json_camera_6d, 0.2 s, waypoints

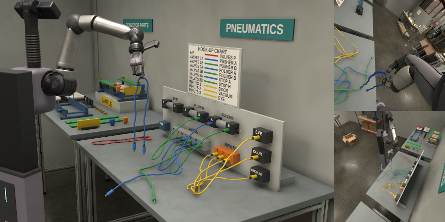R -101 -134 1604, 19 95 23, -16 26 -95, 0, tips 14 31 91, 16 44 93, 6 38 52, -8 36 47. Base. Camera 1488, 1 -97 -23
{"arm": {"position": [-0.101, -0.134, 1.604], "rotation": [0.969, -0.149, -0.199, -0.155, 0.261, -0.953], "gripper": 0.000, "thumb": [0.014, 0.031, 0.091], "index": [0.016, 0.044, 0.093], "middle": [0.006, 0.038, 0.052], "ring": [-0.008, 0.036, 0.047]}, "base": [0.000, 0.000, 0.000]}

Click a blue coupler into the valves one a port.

{"arm": {"position": [-0.102, -0.135, 1.604], "rotation": [0.969, -0.154, -0.195, -0.151, 0.259, -0.954], "gripper": 0.000, "thumb": [0.016, 0.045, 0.083], "index": [0.019, 0.031, 0.083], "middle": [0.006, 0.038, 0.053], "ring": [-0.008, 0.037, 0.047]}, "base": [0.000, 0.001, 0.000]}
